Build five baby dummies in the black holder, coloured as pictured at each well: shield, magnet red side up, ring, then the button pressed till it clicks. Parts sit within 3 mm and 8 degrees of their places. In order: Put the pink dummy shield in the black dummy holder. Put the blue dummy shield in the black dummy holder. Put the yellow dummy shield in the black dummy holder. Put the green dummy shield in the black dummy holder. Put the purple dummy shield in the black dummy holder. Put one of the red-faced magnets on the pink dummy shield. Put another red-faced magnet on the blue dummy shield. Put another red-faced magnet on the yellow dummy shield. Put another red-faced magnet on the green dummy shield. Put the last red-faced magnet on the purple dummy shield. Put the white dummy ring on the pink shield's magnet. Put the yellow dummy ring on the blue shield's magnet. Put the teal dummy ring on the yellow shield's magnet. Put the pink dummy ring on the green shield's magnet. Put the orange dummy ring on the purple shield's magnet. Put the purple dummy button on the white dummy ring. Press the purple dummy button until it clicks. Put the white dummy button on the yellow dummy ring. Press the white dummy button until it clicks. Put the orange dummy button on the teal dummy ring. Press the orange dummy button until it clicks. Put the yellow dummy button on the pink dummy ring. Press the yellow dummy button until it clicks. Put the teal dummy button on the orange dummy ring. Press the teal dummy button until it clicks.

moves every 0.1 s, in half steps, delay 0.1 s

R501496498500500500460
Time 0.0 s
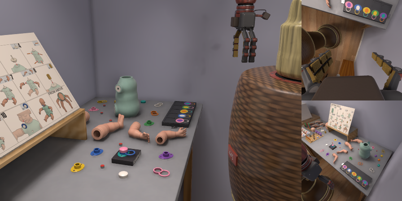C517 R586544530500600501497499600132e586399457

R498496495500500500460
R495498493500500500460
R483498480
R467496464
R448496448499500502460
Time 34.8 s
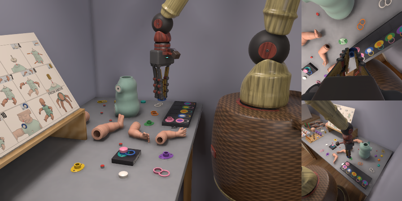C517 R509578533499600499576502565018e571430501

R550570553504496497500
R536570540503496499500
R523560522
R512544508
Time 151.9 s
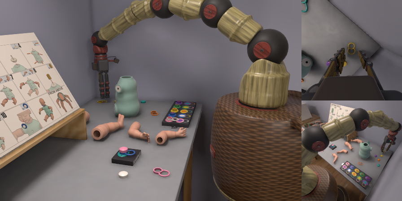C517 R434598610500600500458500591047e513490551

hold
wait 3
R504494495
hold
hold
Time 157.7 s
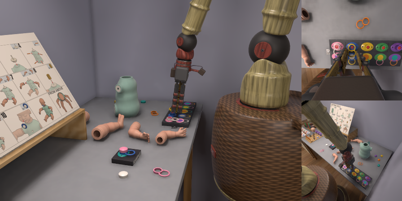C517 R525596542488599502520500598031e571434509

hold
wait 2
R503498499
hold
R503498499500502500500
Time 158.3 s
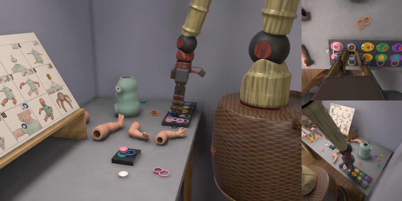C517 R525597542488599502520500598031e570435510

hold
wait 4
R500498500
hold
hold
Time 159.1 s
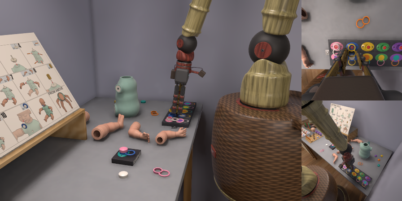C517 R525597542488599502521500598031e570435510

hold
R504500502
R505502503
R504504500
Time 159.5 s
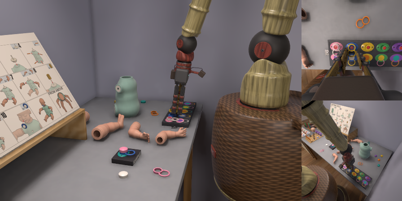C517 R525597542488599502521500598031e569436510

R503506499
R501506498500500496500
R500504500498500490500
R497504501496500485500
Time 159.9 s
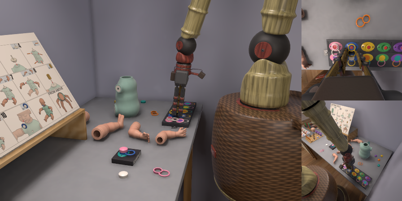C517 R525599542489599502521500598031e568436512

R497504501497500483500
R500500500499500488500
hold
hold
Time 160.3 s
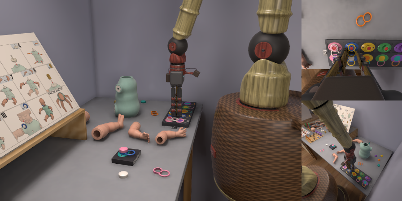C517 R524600543500600500521500598031e562437514

R503498499500500500510
R503498499500500500504
R501498498500500500507
hold
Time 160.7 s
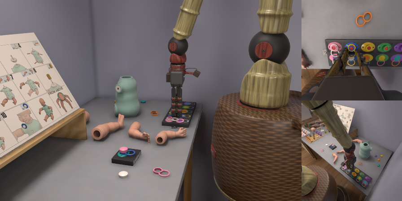C517 R524600543500600500521500598031e562437514

hold
hold
hold
hold
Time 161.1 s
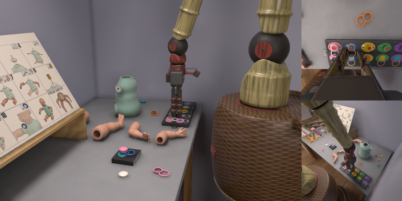C517 R524600542500600500521500598039e562437514

hold
hold
R502486501
R500472500500500500509
R494448499
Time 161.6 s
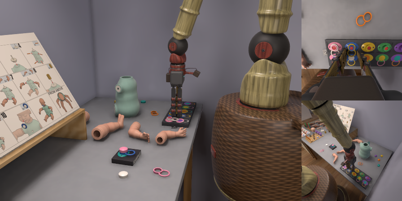C517 R524599543500600500521500598039e562437514

R484428501500498500500
R462418504
R444418506500496500500
R429422510
